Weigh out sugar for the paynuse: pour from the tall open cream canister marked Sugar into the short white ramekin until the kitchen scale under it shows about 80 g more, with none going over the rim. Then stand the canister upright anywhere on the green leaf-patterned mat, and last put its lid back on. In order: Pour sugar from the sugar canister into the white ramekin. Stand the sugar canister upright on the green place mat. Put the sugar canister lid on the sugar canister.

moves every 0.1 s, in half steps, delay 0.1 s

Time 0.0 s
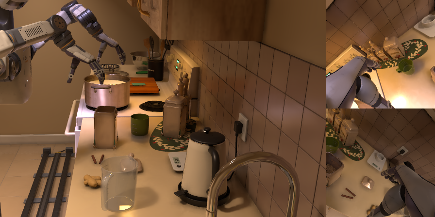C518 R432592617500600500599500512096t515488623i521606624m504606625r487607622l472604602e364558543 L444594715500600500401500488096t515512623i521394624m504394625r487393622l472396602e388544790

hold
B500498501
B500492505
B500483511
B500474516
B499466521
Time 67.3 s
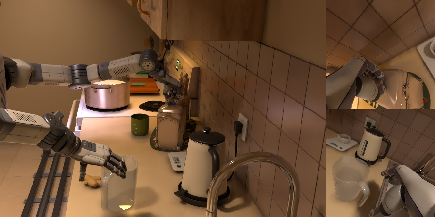C518 R461635513514594531597481514096t515488623i521606624m504606625r487607622l472604602e397563426 L516626666500599514407505464006t516465624i521446624m504441625r487447622l473445610e416602671

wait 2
L500506502t499486495i499506497m501511495
L500502502t500485495i499507497m501510496
Lt500495498i500502499m500503498
Lt500501500i500498501m500499500r500499500l500499500
Lt500504500i500496501m500497500r500496500l500496500
L500502500t500505500i500494501m500495500r500494500l500494500
Lt499518500i500484500m500485499r500481500l500479500
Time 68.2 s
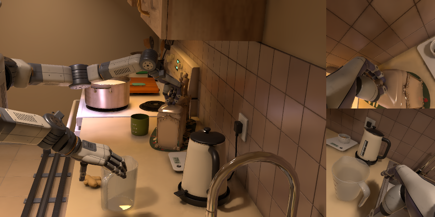C518 R461635513514594530597481514096t515488623i521606624m504606625r487607622l472604602e397563426 L516626666499599514407504464009t516466624i521446624m504439626r487446622l473444610e416602671

Lt499519500i500475500m500480499r500477500l499480501
Li500477500m500486500l500485500
Li500488500r500489500l500490499
Li500498501r500496500
hold
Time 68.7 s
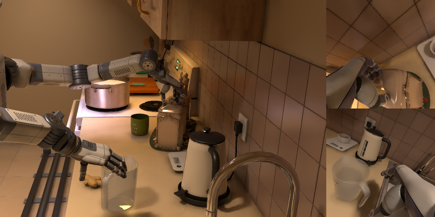C518 R461635513514594530597481514096t515488623i521606624m504606625r487607622l472604602e397563426 L516626666499599514407504464052t515486624i521419625m504420625r487421622l472421610e416602671

Lt500500501
Lt500500501i500499500m500499500r500499500l500499500
L500492500i500499500
L500484500t500502500i500498500m500498500r500498500l500498500
L496472498m500498500
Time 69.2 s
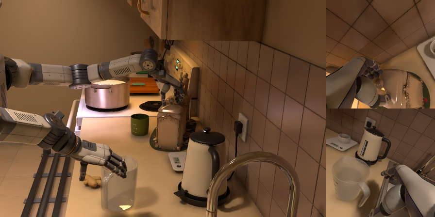C518 R461635513514594530597481514096t515488623i521606624m504606625r487607622l472604602e397563426 L516625666499599514407504464053t515487625i521419625m504419625r487419622l472417609e416602671

L486466495t500502500i500498500m500498500r500498500l500498500
L465464483
L445472474t500501500m500499500e471492529
L422482463
L406488456
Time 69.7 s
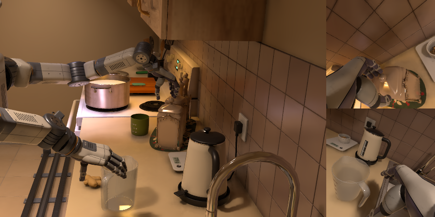C518 R461636513514594531597482514096t515488623i521606624m504606625r487607622l472604602e397563426 L510618663499599514407505464057t515489625i521417625m504417625r487417622l472414609e413600674

L398492452
L400492452
L404494454
L414494458
L435496469
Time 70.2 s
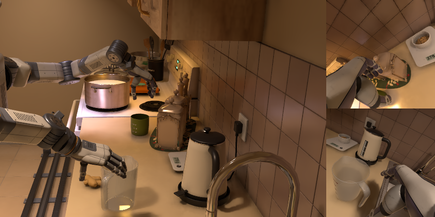C518 R461635513514594531597481514096t515488623i521606624m504606625r487607622l472604602e397563426 L483615650500599514407505464057t515489625i521417625m504417625r487417622l472414609e402601683

L457498480
L480500491
hold
L500500500
hold
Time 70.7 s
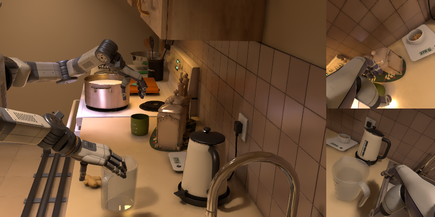C518 R461635513514594530597481514096t515488623i521606624m504606625r487607622l472604602e397563426 L475615646499599514407505464057t515489625i521417625m504417625r487417622l472414609e398601685

hold
hold
hold
hold
hold
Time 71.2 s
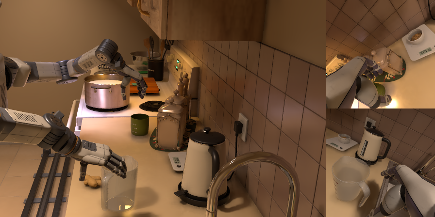C518 R461635513514594530597481514096t515488623i521606624m504606625r487607622l472604602e397563426 L475615646499599514407504464057t515489625i521417625m504417625r487417622l472414609e398601685

hold
hold
hold
hold
hold
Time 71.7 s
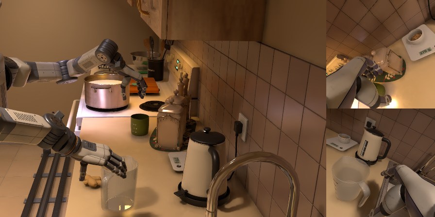C518 R461635513514594530597481514096t515488623i521606624m504606625r487607622l472604602e397563426 L475615646499599514407504464057t515489625i521417625m504417625r487417622l472414609e398601685

hold
hold
hold
hold
hold
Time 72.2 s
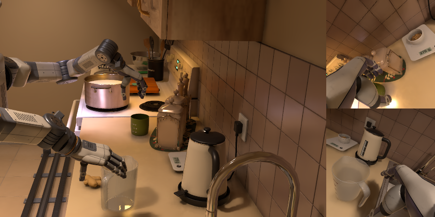C518 R461635513514594530597481514096t515488623i521606624m504606625r487607622l472604602e397563426 L475615646499599514407504464057t515489625i521417625m504417625r487417622l472414609e398601685

done
